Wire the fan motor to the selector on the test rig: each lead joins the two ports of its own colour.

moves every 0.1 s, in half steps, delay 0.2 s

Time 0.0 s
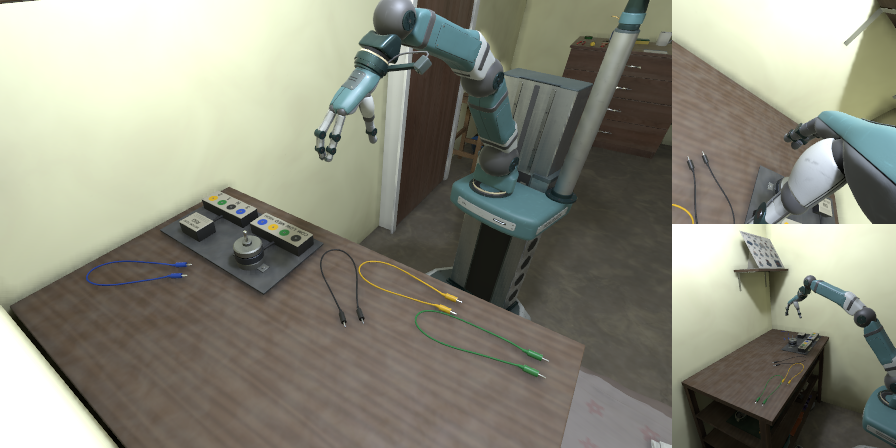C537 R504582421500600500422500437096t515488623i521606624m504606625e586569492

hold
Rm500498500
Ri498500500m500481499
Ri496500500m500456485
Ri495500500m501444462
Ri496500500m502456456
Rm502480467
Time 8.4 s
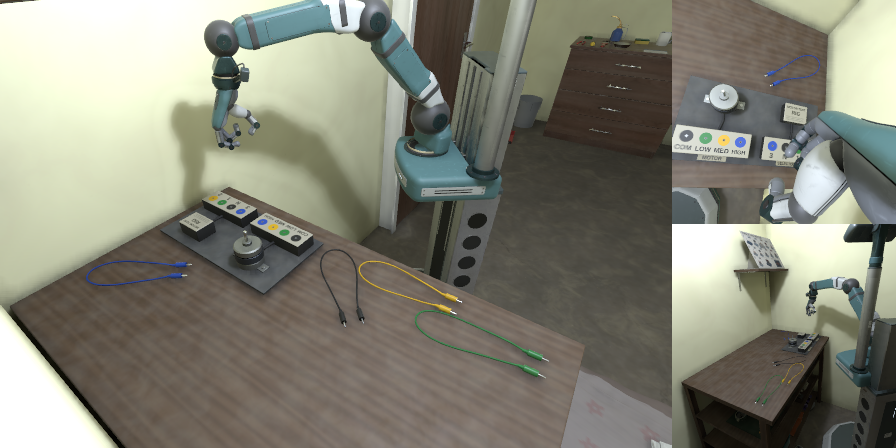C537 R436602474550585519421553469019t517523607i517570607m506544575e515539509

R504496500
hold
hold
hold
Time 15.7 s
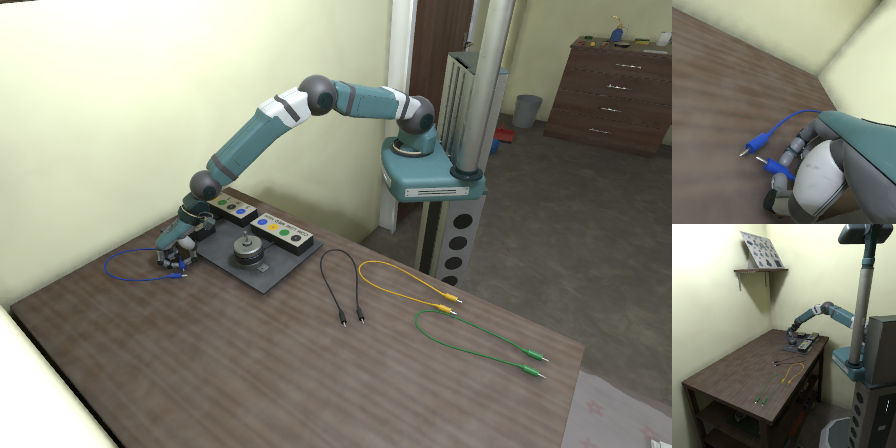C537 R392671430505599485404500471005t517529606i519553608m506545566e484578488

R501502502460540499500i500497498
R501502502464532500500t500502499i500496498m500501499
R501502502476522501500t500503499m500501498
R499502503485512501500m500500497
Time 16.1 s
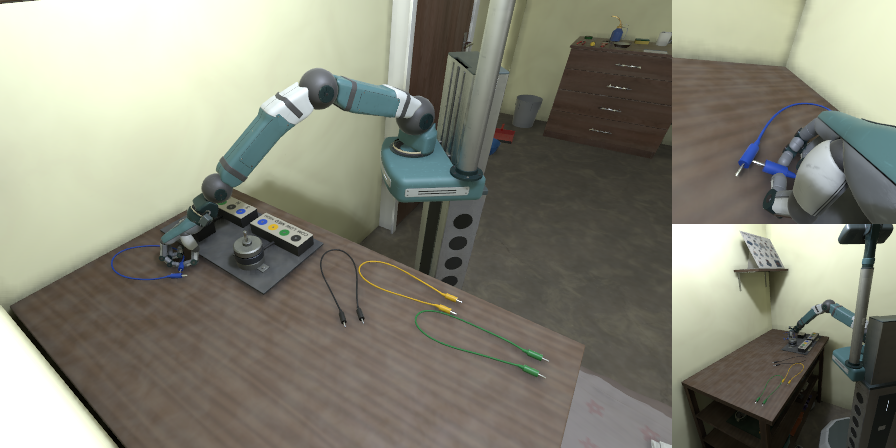C537 R392671430499591458400500501004t517529606i520552608m506544567e485574490

Rm500500498
R500502500t500501499
Ri501497498
Rt500500499m500500501
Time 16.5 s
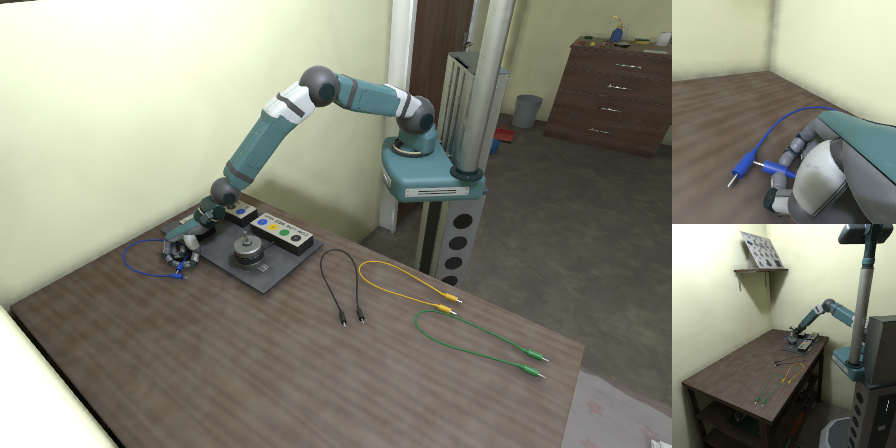C537 R392671430494585447401500512004t517530607i519552608m506544564e485573490

R499496494m500500502
R498484483500498500500
R498464472500496500500
R497444466500496500500
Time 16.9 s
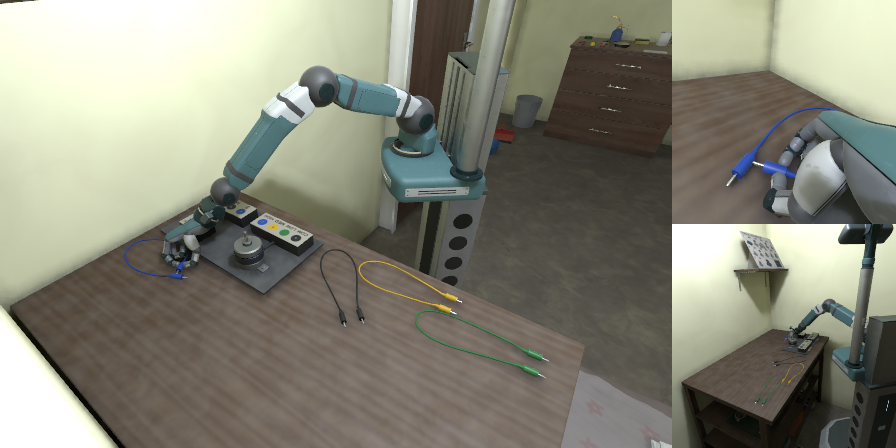C537 R392671429494585447401500511004t517529606i520552607m506544565e485574490

R499422465500496500500
R498400468500496500500
R502386481504492505500
R509386500511486510500
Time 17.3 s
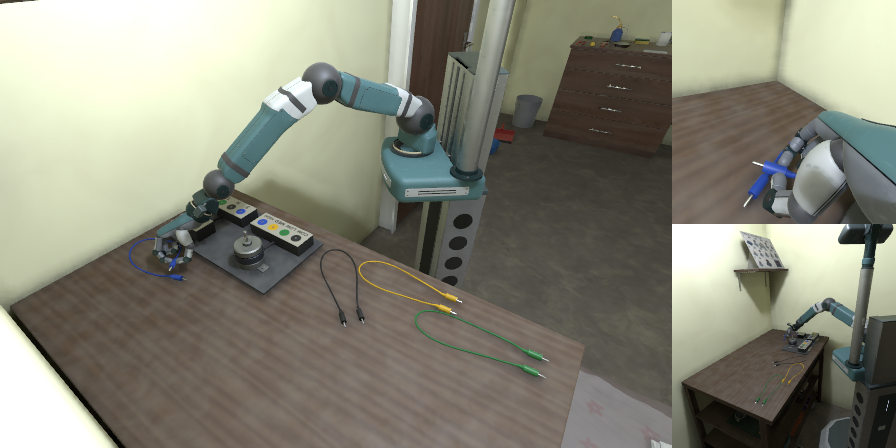C537 R392660423496585447400500509004t517529606i520552607m506545566e487570489

R518410523521478516500
R524452541528470522500
R530484552535466526500
R531498556535466527500
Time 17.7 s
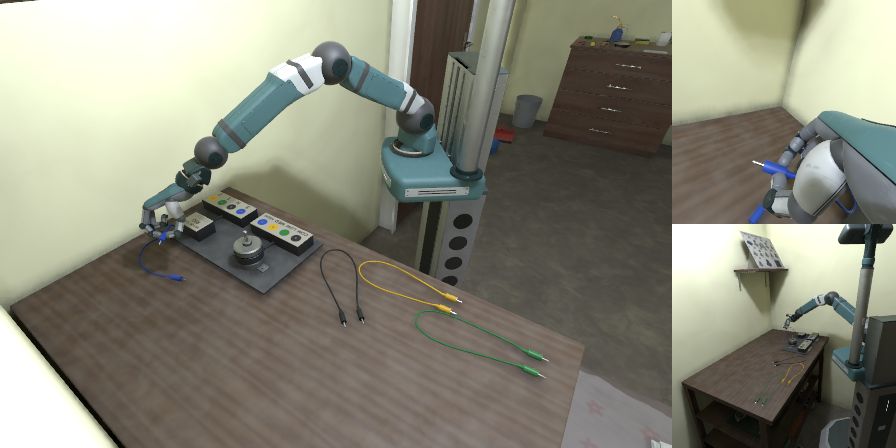C537 R394639423495588454400493498004t517529606i520552607m506545566e494559492

R534502557535466527500
R534504557537466526500
R532504558539466526500
R533504559540468527500
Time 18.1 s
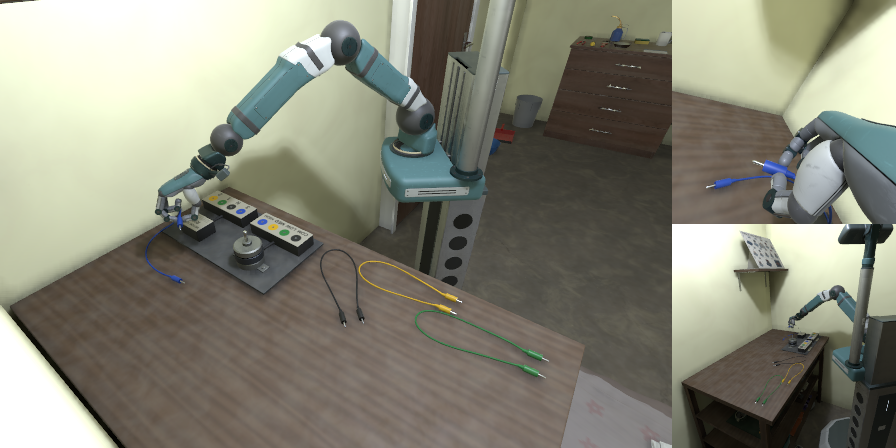C537 R400637435485596474407478471004t517529606i520552607m506545566e499549497

R533504559540468527500
R532504558540468527500
R532504558540470527500
R533506559541470525500
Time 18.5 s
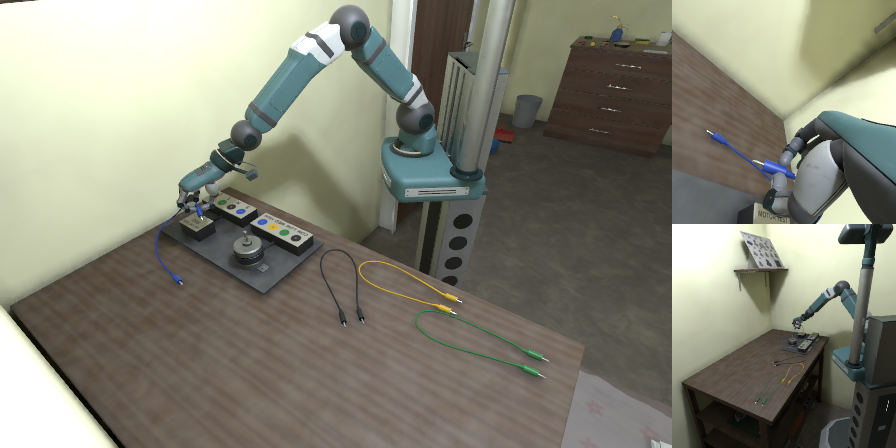C537 R406638448469595496422473443004t517529606i520552607m506545566e505542502

R534506561542470526500
R532506562542472526500
R531512560540474523500
R531522559536480520500
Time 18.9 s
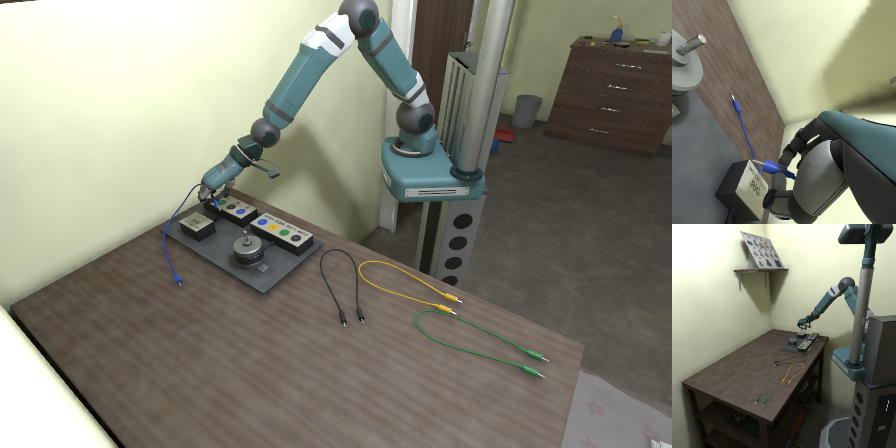C537 R412639461450585514442479421004t517529606i520552607m506545566e510537506

R526532550525486515500
R518540538512494507500
R510536526505500502500
R506526517
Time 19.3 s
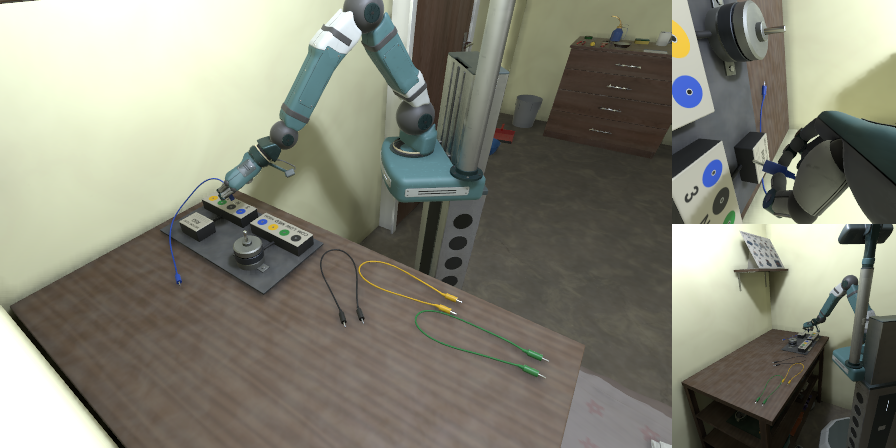C537 R418642472435572525457493410004t517529606i520552607m506545566e512535509

R504514509
hold
hold
hold
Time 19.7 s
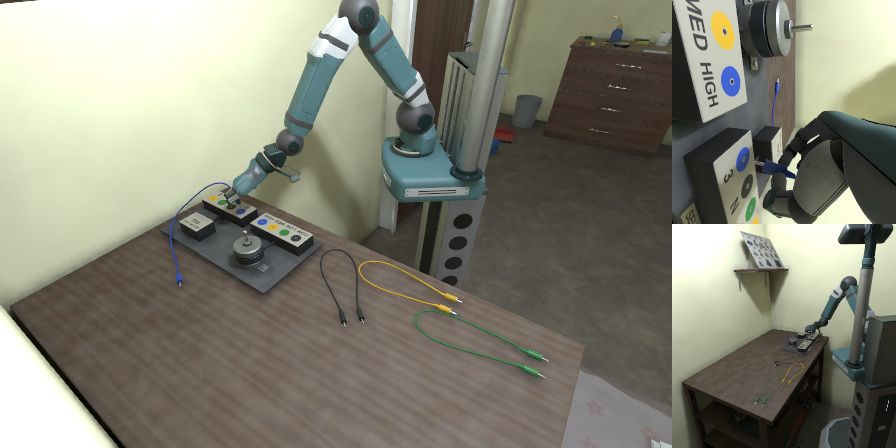C537 R420648476434571527457494410004t517529606i520552607m506545566e510536509

R499504503497502504500
R499510503492504506500
R498512501492504506500
R496510500494502505500
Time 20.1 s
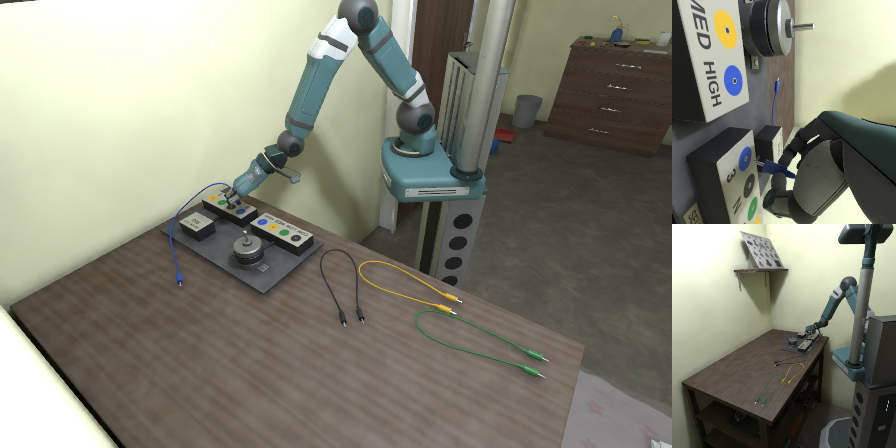C537 R420649477434570526457492410004t517529606i520552607m506545566e509537509

R496510500
R495510498499500503500
R496508500
R500506500
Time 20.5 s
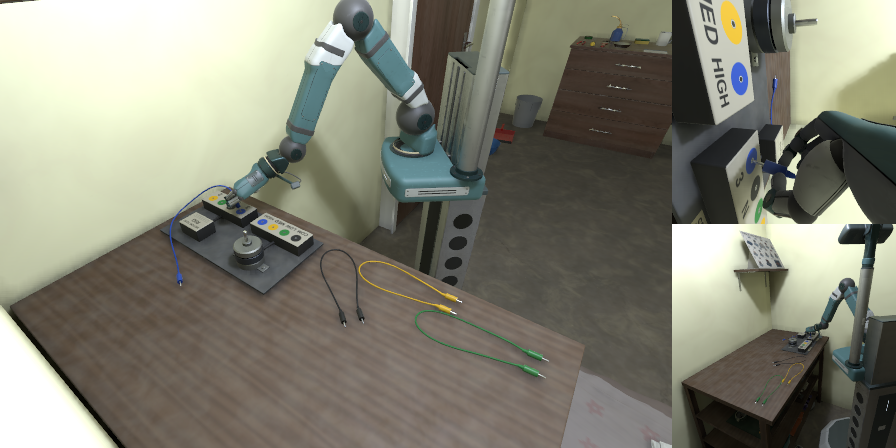C537 R419651476432569525456488411004t517529606i520552607m506545566e507539508

hold
hold
hold
hold
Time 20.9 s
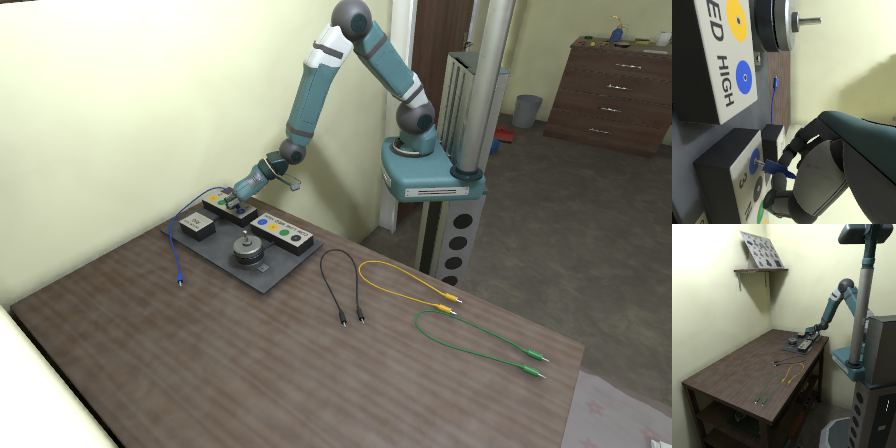C537 R419652476431568524456487411004t517529606i520552607m506545566e505540507

R504500498501498502500
R507500497
R513500494502496504500
R513502494502496504500t500502499
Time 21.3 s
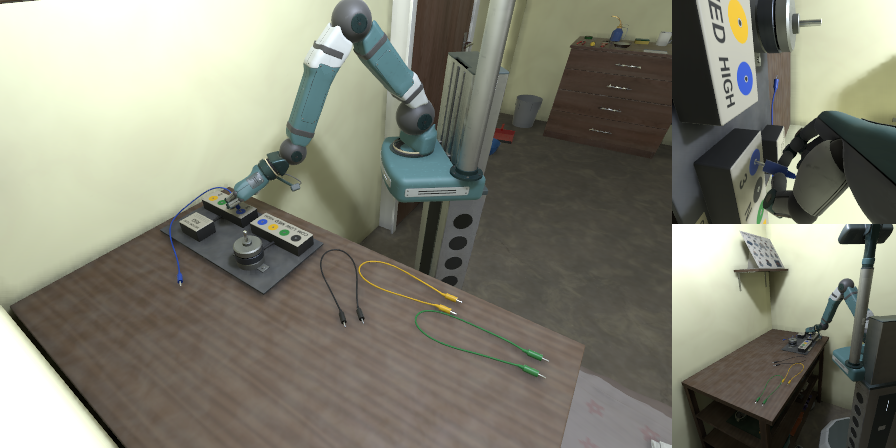C537 R419652476431568524457487411004t517529606i520552607m506545566e506540507

R512502497504496503500t501503498i500496498m500500499
R506504499t501504498m500500498
Ri501495497
R500502500t501504498i501494497m500500498
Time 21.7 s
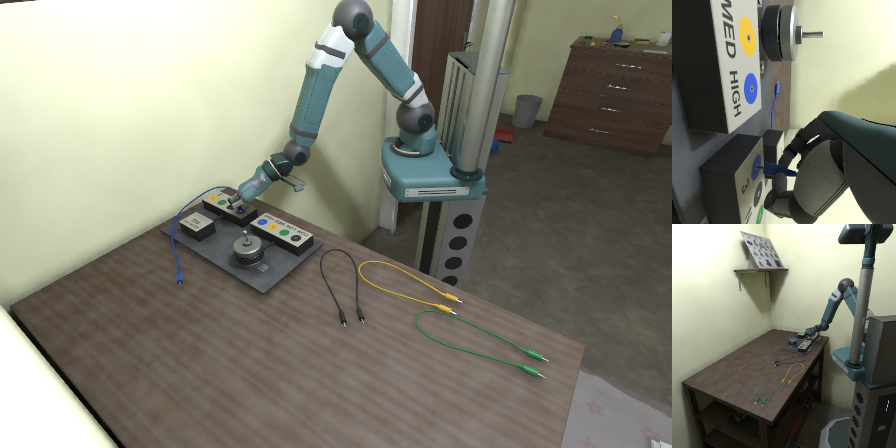C537 R422652475429566524459488409004t517529606i519553608m506545565e506539507

Rt501505498i501492496
Rt501504497
Ri502493496
R499502498498500501500t502506496i503489493
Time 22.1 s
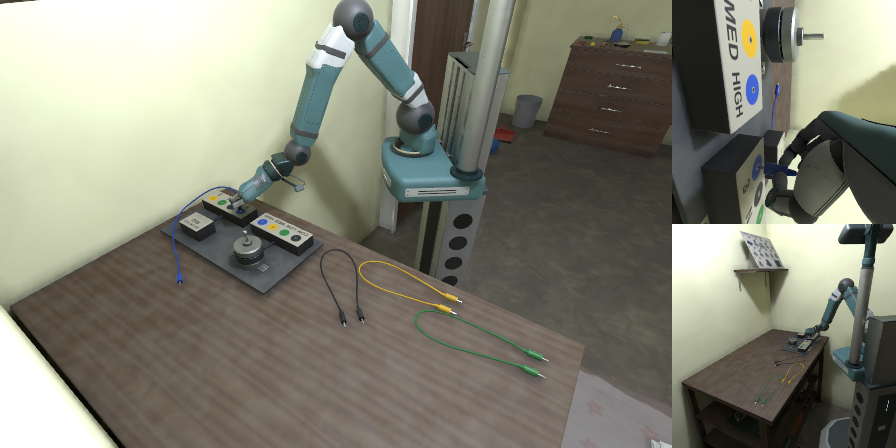C537 R422652475429566524459488409003t516531607i519554609m507545563e506539507

R500502500496502502500t503513492i504483488m500500501
R501502502495502504500t504520487i505478482
R499506503i506478481
R498510501m500501499
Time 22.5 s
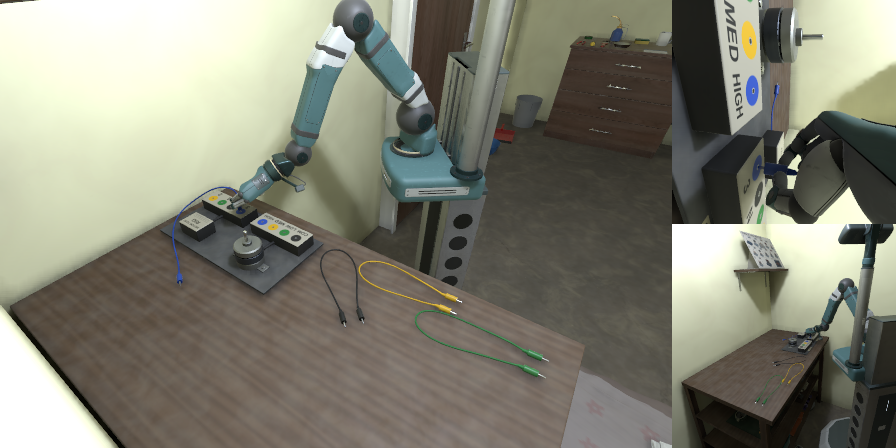C537 R422652475428566523459487410002t517532608i519554609m507544563e506539507

R499510498
R499510498i506478482
R497512499
R498514501
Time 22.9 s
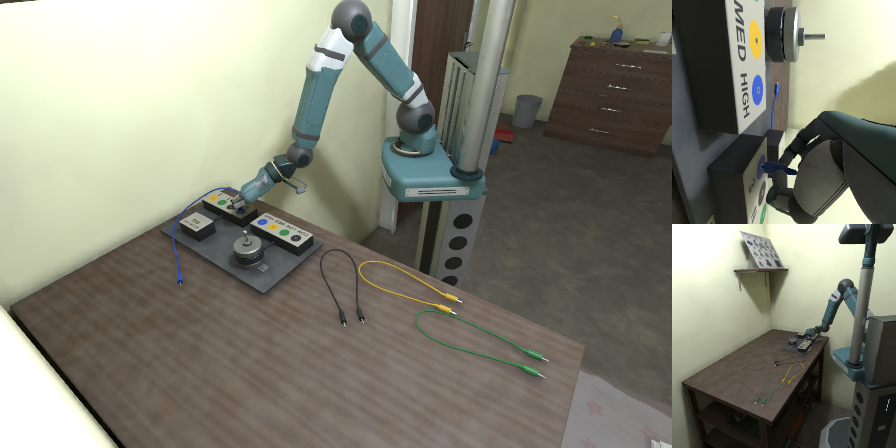C537 R423653476428565523459486410002t517533607i519554609m507545563e505540506

R498516501
R497516499
R498516501
R498520501
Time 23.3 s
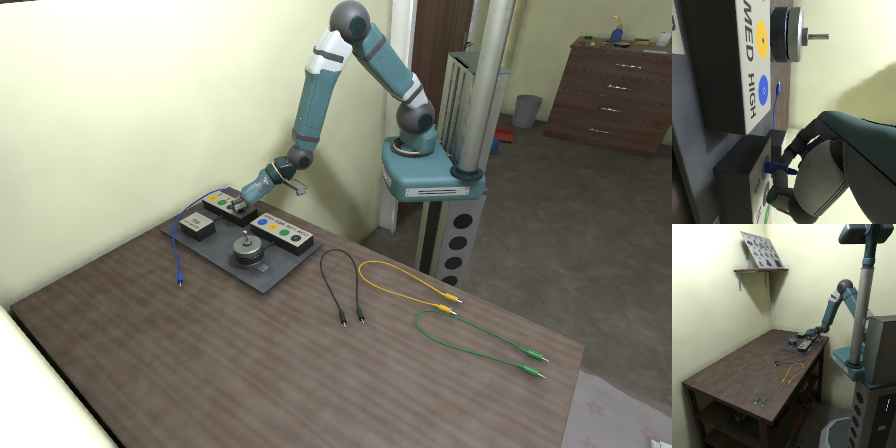C537 R423654476427565523459486410002t517533607i519554609m507545563e504541506

hold
hold
hold
R497508499
R497500499
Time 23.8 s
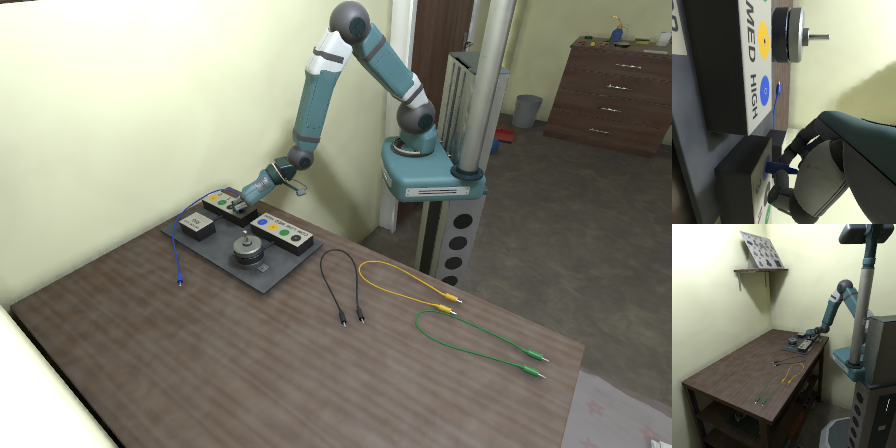C537 R423654476427565523459485410002t516534607i518555609m507545563e504541506

R497496499
R499494498
R499494498t504519486
hold
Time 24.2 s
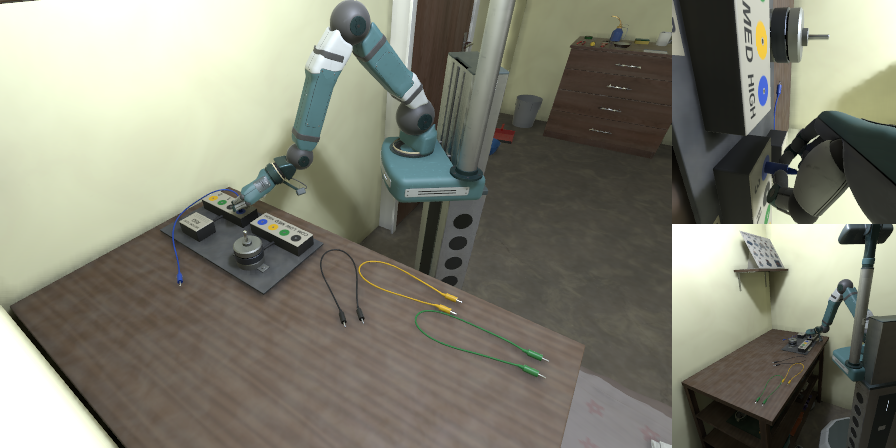C537 R423654476428565523459486410002t517533607i519555609m507545563e505541506

hold
R500500500500500500500
hold
hold
hold
R500500500500500500500
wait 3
Rt502514490i504483488
R499498498t500505497i501494497
R499496498496502500500t500499500i500501500
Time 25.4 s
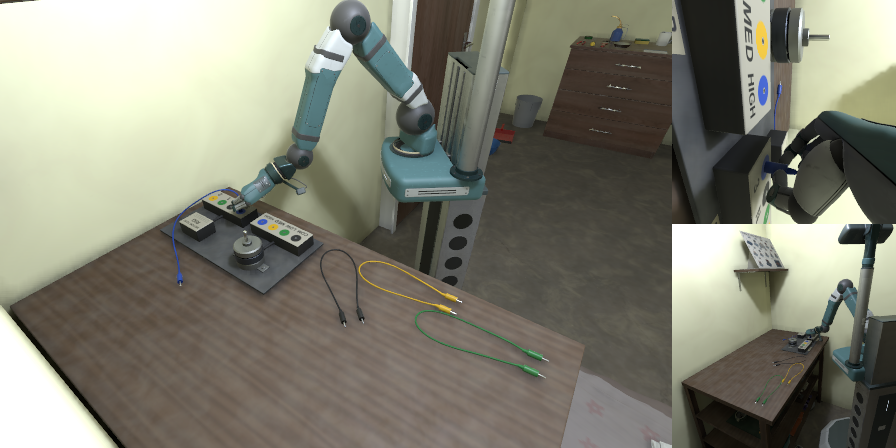C537 R423654476428565523459487410002t517533608i519555609m507545563e505541506

Rt500496500i500503500
R497498499498500501500t500494500i499507499m500500501
Rt499489499i498515498m500499505
R500500500t500490500i499512498m500499506
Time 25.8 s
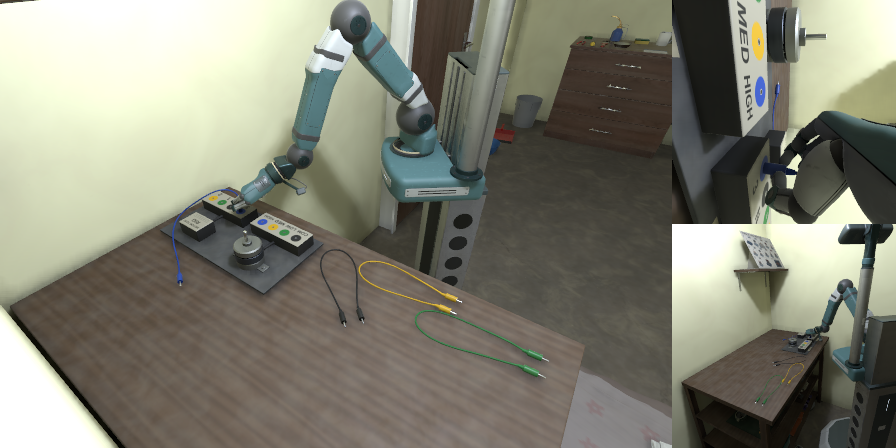C537 R423653475428566523458485410005t517531608i518557610m507545563e505541506

Rt500498499i499507499m500500506
Rt501503499i500501500m500500506
Ri500499500m500499505
R503498501m500499504
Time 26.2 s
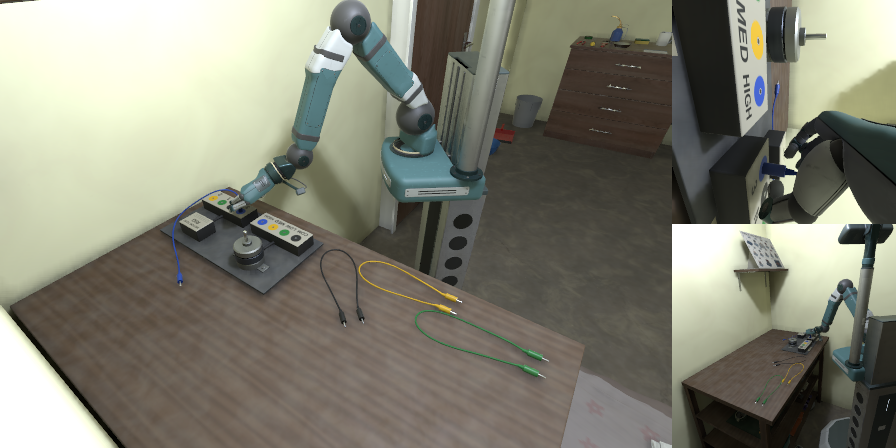C537 R422653475428565523459485410019t517522607i517569608m507545569e505541506

R506490499
R512480497500498500500t500501500
R518470496
R522460494500496500500
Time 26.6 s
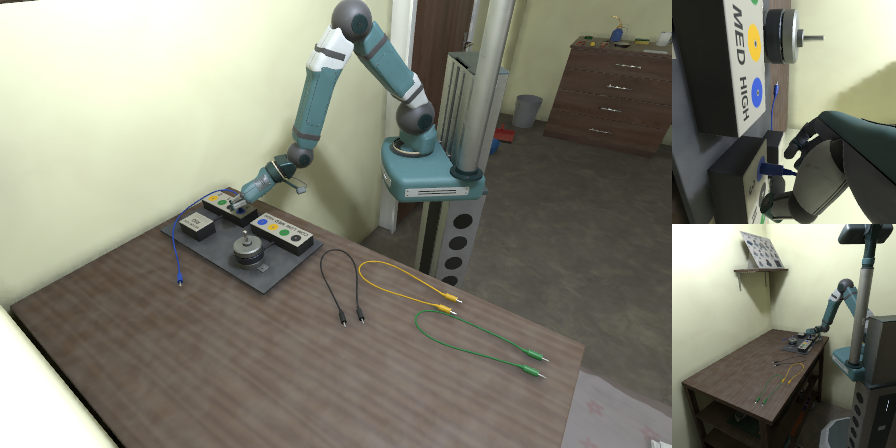C537 R423653475428565522459485410015t517525607i517568608m507544573e506540506

R521446492
R514436489498498496500
R498434481490504489500
R479444470481510480500
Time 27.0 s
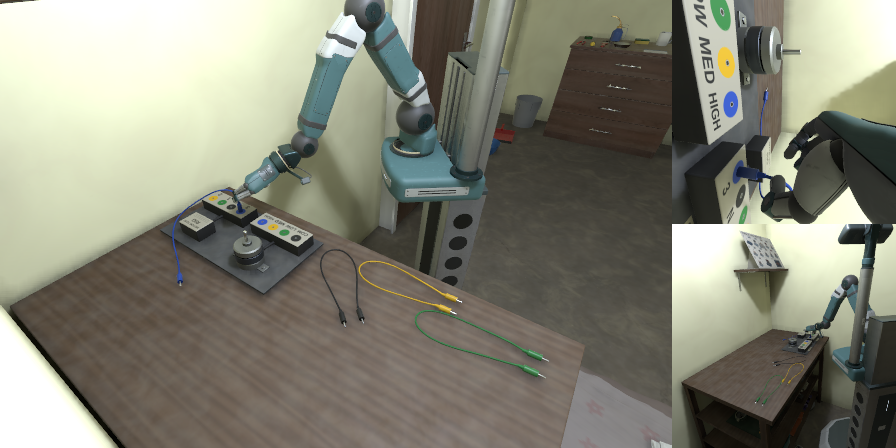C537 R427643474427566521461485409015t517526607i517568608m507544574e513534509

R461474457474516470500
R451504444469522464500
R448520438466526461500
R450524438467528463500
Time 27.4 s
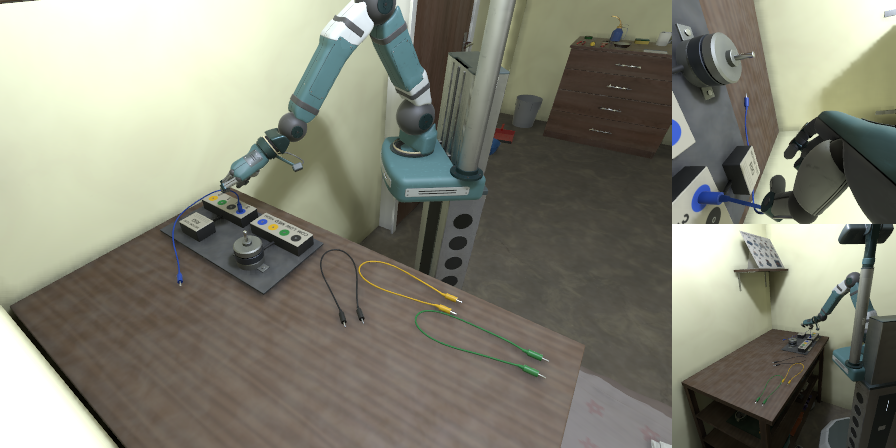C537 R423635467441579516450480416015t517526607i517568608m507544574e520531511

R450524438468530462500
R448526438470532461500
R448526438471534463500
R449530440472534465500
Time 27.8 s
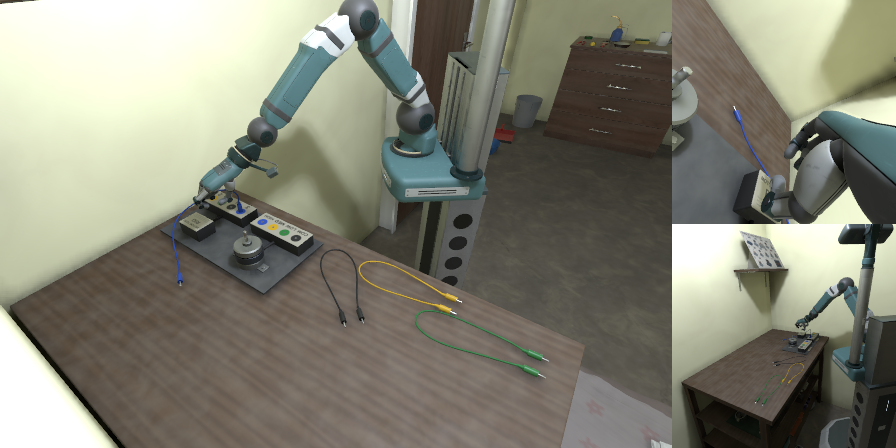C537 R413640453468595506428480434015t517526607i517568608m507544574e509538505

R452548441475536466500
R453566445478534468500
R462572454482528476500
R474562468487522482500
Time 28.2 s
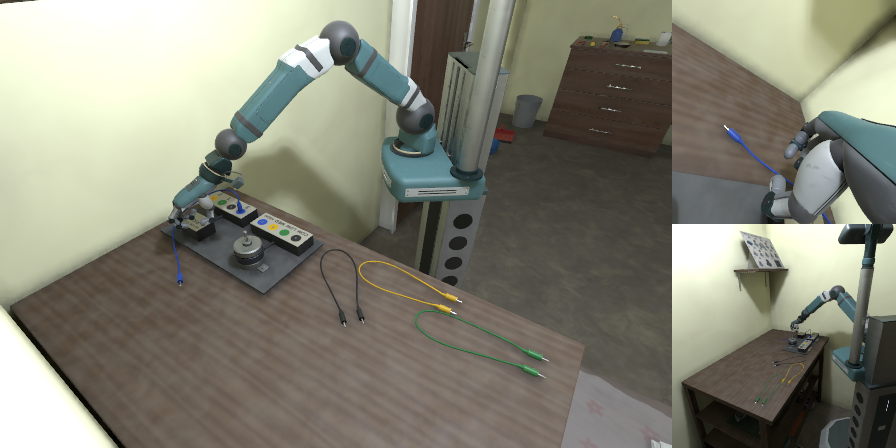C537 R403649440494600492410491457015t517526607i517568608m507544574e498550497

R484544481490514489500
R490526489496508495500
R496512495497504499500
hold
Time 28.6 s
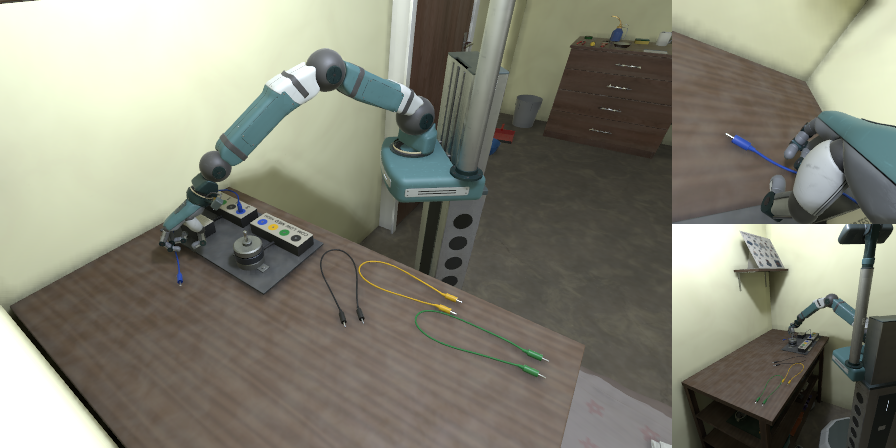C537 R399661434505599484404500471015t517526607i517568608m507544574e490564492

hold
hold
R497508475492508497500
R494516450484514494500
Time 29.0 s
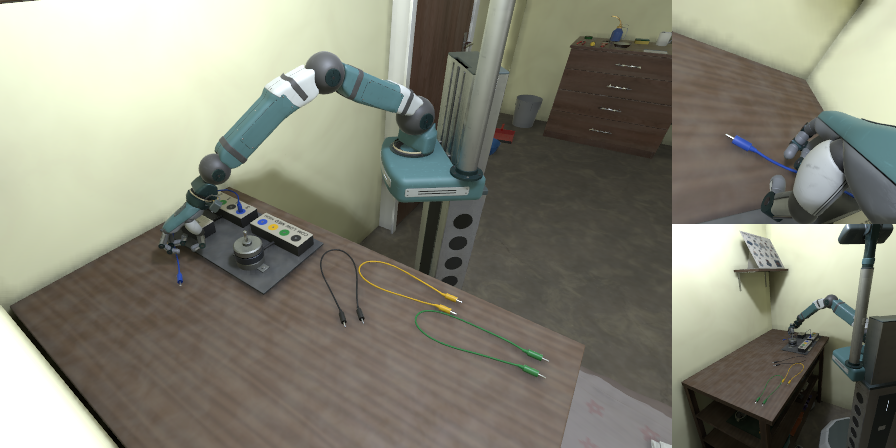C537 R398661433505598483404500472015t517526607i517568608m507544574e489566491

R493522435480518494500
R495524438480518494500
R497528457485514496500
R498534477492508497500
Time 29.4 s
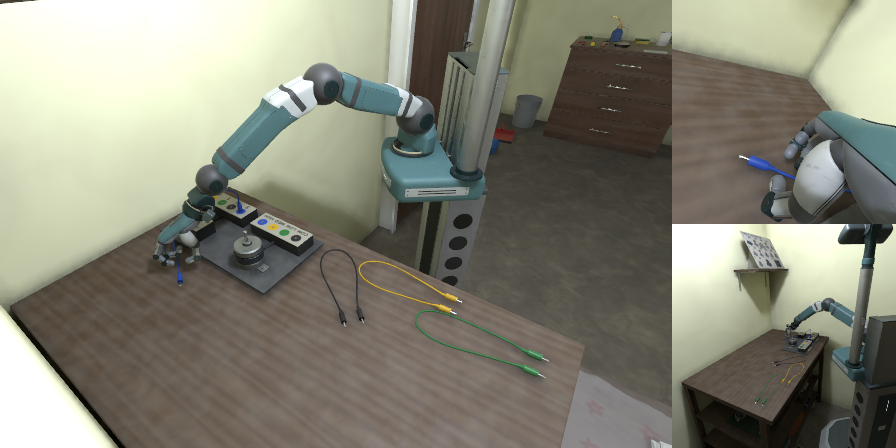C537 R397665423506596472402501482015t517526607i517568608m507544574e488571488

R498530492
R499518498
R503508501
hold
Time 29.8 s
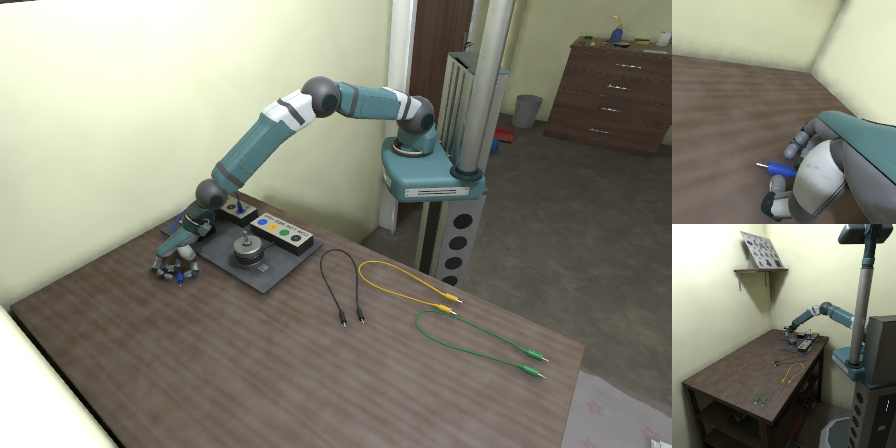C537 R396671418507594467401502487015t517526607i517568608m507544574e486578484

hold
hold
Rt500504500i500495500
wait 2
Rt500502500i500495500
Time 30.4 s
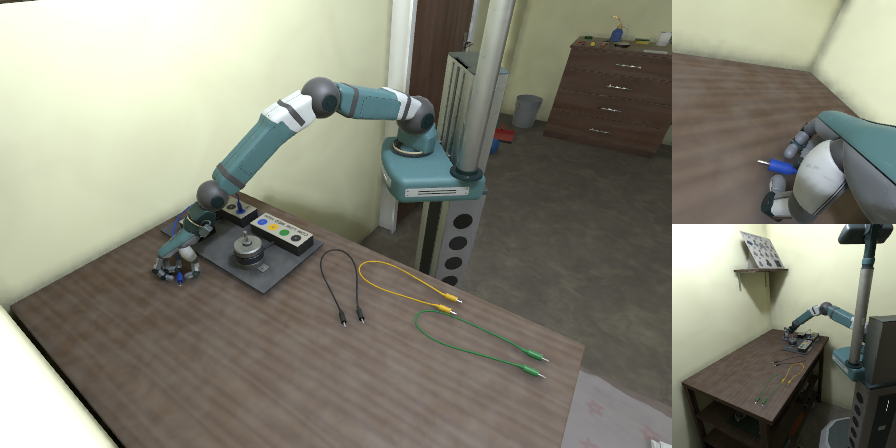C537 R397671418507594467401502487014t517527607i517567608m507544574e486579484

Rt500502500i500495500
Rt500498500i501495500
Rt500496500i501495500
Ri501495500
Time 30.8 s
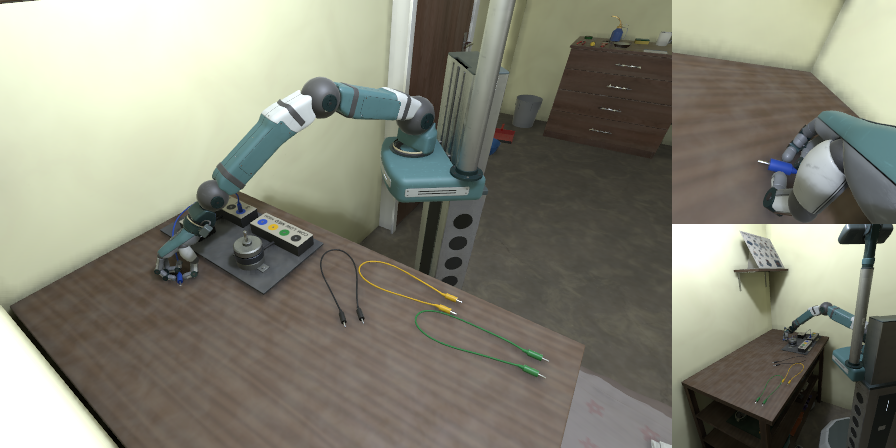C537 R397671418507594467401502487007t517531607i518561608m507544574e486579484

Rt500498500i500495500
Ri500495500
Rt500501500i500499500
Rt500504499i500498499
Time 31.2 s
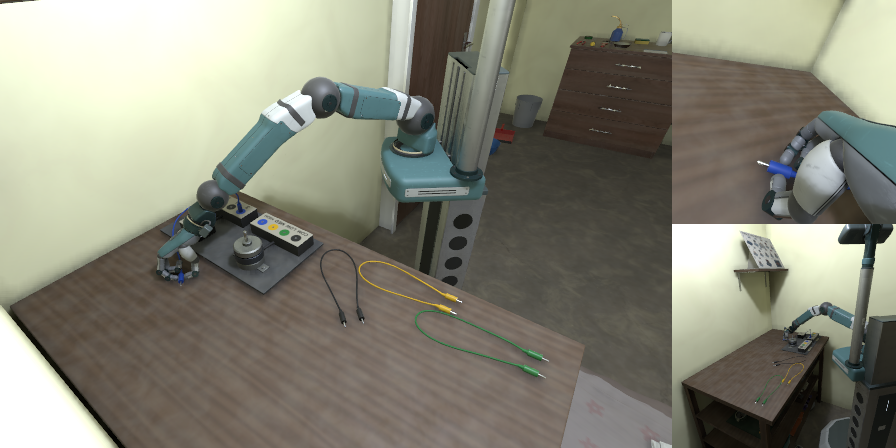C537 R397671418507594467401502487007t517527607i519555608m507544574e486579484

Rt501507498i501496497m500500497
Rt501508497i502494496
Ri501494496m500500497
Rt500506497i501491495m500500497
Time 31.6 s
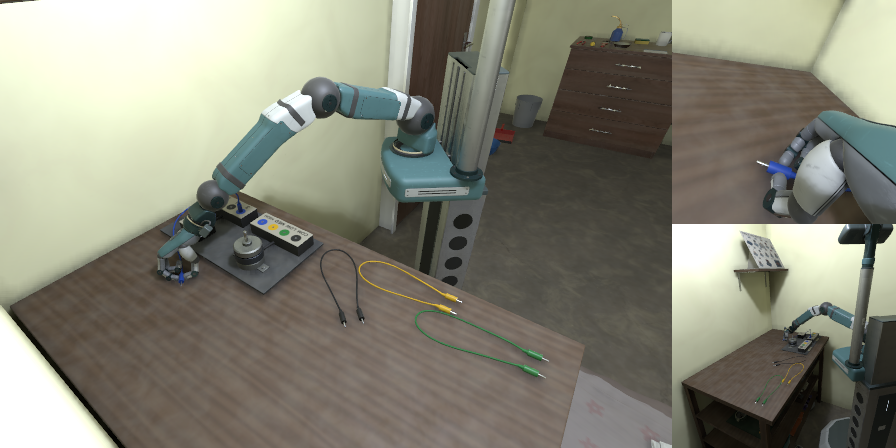C537 R397671418507594467401502487004t517530606i519554608m507544573e486579484

Ri501491496m500500497
Rm500500497
Rm500500497
R500492500
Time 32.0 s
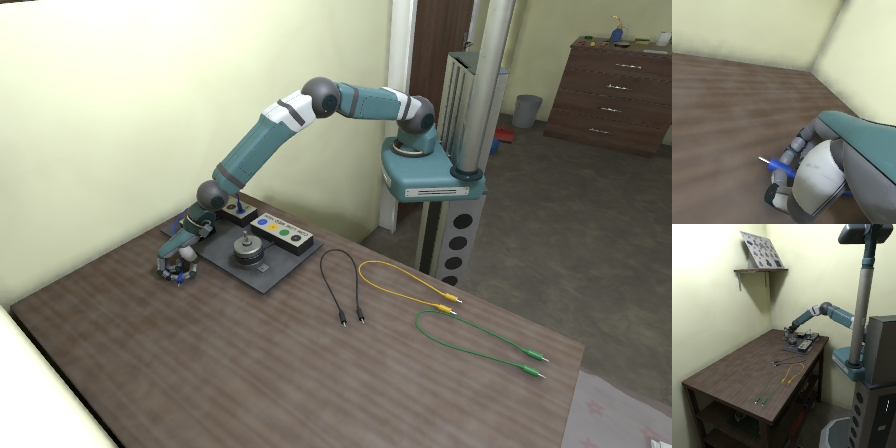C537 R397671418507594467401502487001t519533607i519555608m507544570e486579484

R500478500t499504497i500491495m500500497
R504458505502496504500
R512442512507488510500
R526432521513476518500m500501498
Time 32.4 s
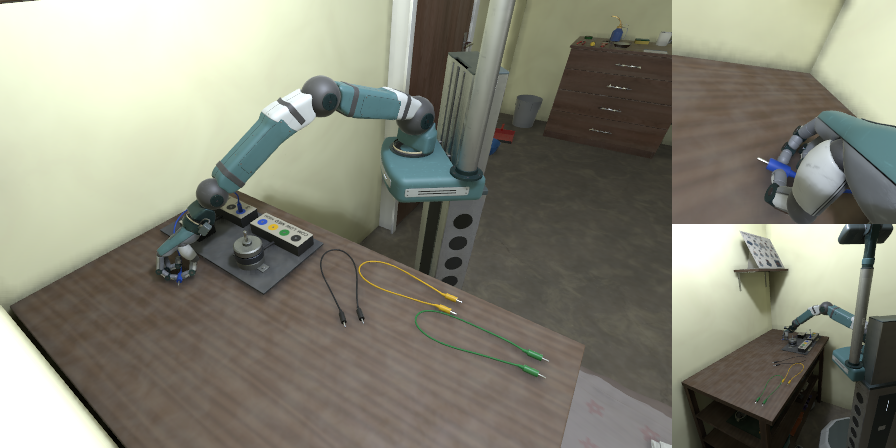C537 R397669418507594467401502487001t519533607i520555609m507544566e486577485

R536432529520468524500
R543434535525462528500
R544436536526462530500
R546438536526462532500
